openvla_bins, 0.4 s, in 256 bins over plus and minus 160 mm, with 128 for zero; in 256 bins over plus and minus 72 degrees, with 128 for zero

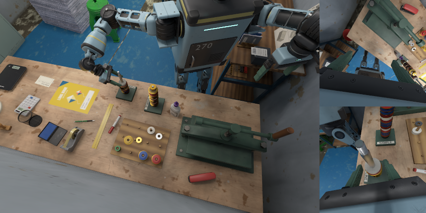R -249 -163 990, 72 32 62, -3 90 -43, 58. L 422 -120 589, 1 42 91, -98 19 -7, 110. Base. Camera 985, -1 -42 -91

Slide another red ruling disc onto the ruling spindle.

111 160 108 128 130 132 95 128 128 128 128 128 128 255 128 128 128
